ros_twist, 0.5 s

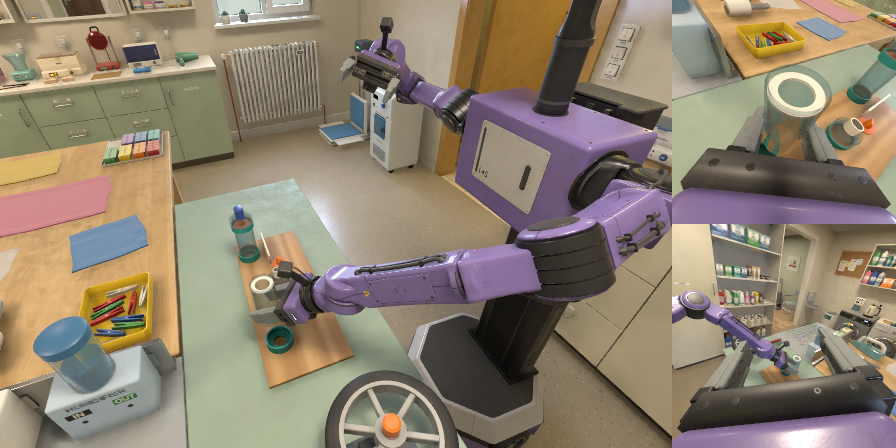R 409 -158 451, 62 78 -7, 75 -57 34, 94. L 712 32 85, 70 -51 -50, -59 -81 0, 52. Base. Camera 707 544 658, -24 -76 -60, -95 33 -4

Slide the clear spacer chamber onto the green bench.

right_twist: {linear: {x: 0.000, y: 0.000, z: 0.000}, angular: {x: 0.00, y: 0.00, z: 0.00}}
right_gripper: {position: 0.094}
left_twist: {linear: {x: -0.012, y: 0.042, z: -0.028}, angular: {x: 0.00, y: 0.01, z: 0.05}}
left_gripper: {position: 0.042}
cmd_vel: {linear: {x: 0.000, y: 0.000}, angular: {z: 0.000}}
